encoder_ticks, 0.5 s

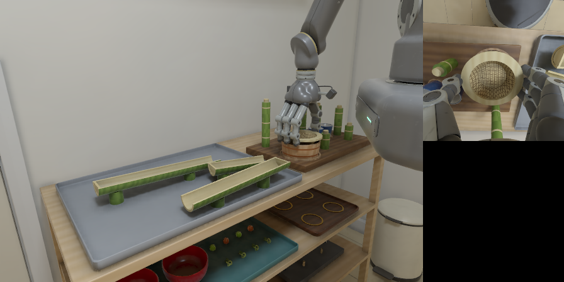R joints 83 37 22 116 -33 35 -109, 270 -432 100, 2 0 -100, 56 83 1, 125, tips 0 -77 176, 30 64 178, 0 71 177, -30 66 178. Torso joints 844. Base. Camera 240 514 355, 33 -90 -29, -94 -33 -4
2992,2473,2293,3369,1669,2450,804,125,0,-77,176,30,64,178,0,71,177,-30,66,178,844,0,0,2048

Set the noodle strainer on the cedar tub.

2989,2475,2291,3371,1668,2443,809,110,0,-66,178,30,62,178,0,59,179,-30,61,179,844,0,0,2048
